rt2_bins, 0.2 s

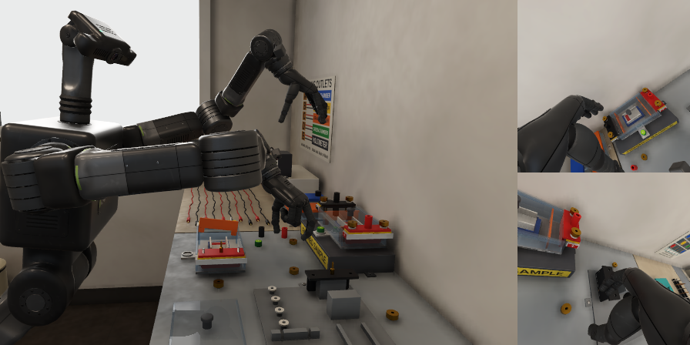R 526 -38 127, -1 0 -100, 82 -57 -1, 57, tips 15 11 125, 24 83 125, 6 83 125, -10 40 66, -21 39 59. L 587 145 386, 0 0 -100, -100 0 0, 96, tips 15 12 123, 21 -106 124, 4 -106 125, -13 -107 122, -28 -104 102. Base. Camera 326 -903 442, 13 97 -19, 99 -13 3

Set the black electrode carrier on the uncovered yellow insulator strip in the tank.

0 137 117 128 128 128 98 103 128 128 128 128 128 128 128 128 128 128 128 128 128 128 128 128 128 128 128 128 128 0 128 128 128 128 128 128 128 128 128 128 128 128 128 128 128 128 128 128
